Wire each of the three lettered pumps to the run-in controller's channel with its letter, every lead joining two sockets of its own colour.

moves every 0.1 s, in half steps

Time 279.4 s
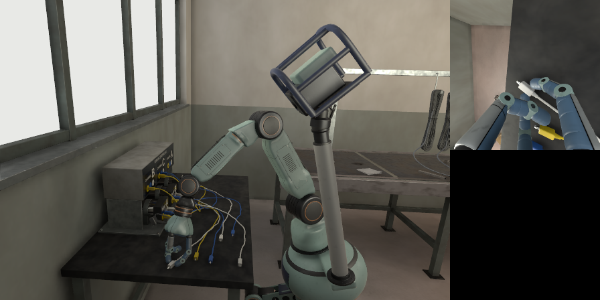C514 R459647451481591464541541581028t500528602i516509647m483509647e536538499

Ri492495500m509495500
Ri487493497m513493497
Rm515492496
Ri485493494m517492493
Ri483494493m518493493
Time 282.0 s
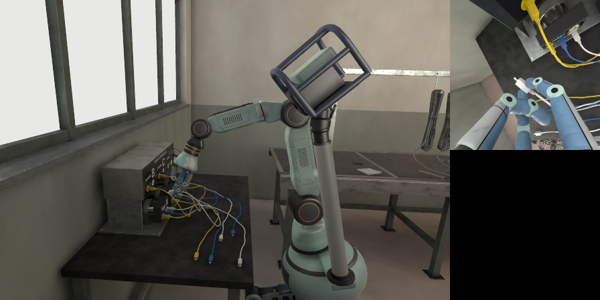C514 R454603500461591484584542534019t500528602i512502648m489501648e563528507

R474490600502532500500
R468494596502530500500
R466498592502530500500
R463508581502528500500
R464516564500526500500
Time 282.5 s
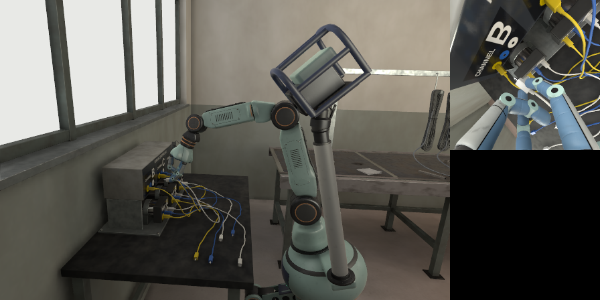C514 R445602526459591495591541510019t500528602i512502648m489501648e555530509

R463524542500522500500
R465526522502516500500
R469520510502510502500
R474512504500506502500
R484506501
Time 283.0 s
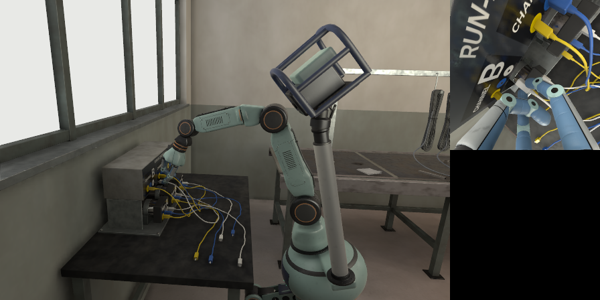C514 R437607533459591501591541497019t500528602i512502648m489501648e546533511

R490502501
R496500500
hold
hold
hold
hold
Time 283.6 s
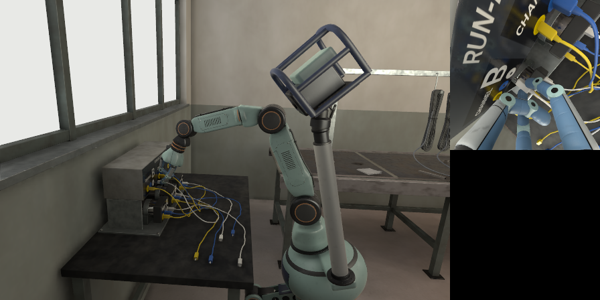C514 R435607533458591501591542497019t500528602i512502648m489501648e545534511

R494502500502498494500
R488504501501496490500
R484504503499496490500
R484502503
R486498501500498498500
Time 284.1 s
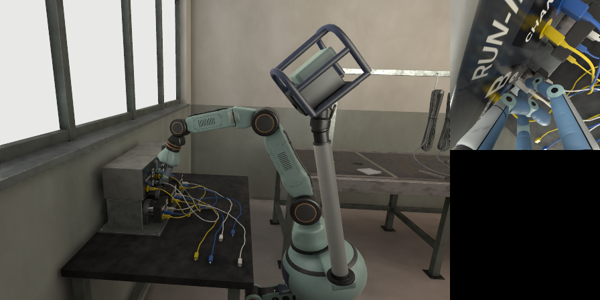C514 R432608533464593500593536500019t500528602i512502648m489501648e539537513

R486496499
R486498501
R484500501
hold
hold
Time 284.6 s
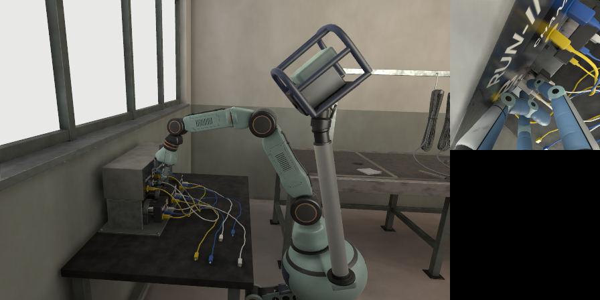C514 R430607533465594500594535500020t500528602i512506648m488505649e536538513

R498504500
R502504500
R502504500
hold
hold
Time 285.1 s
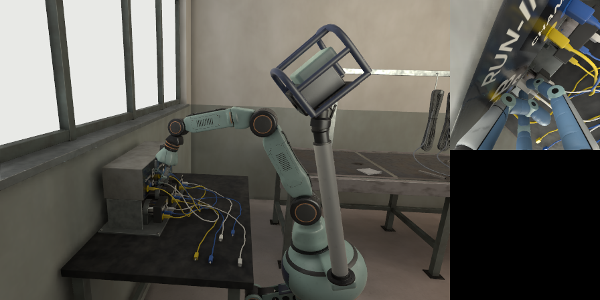C514 R431608533465594500594535500020t500528602i512504648m488504648e537538513

hold
Ri508505500m495503500
Ri512507500m492505501
Ri511506498m489506500
Ri507504500m493504500
Ri498501500m500502499
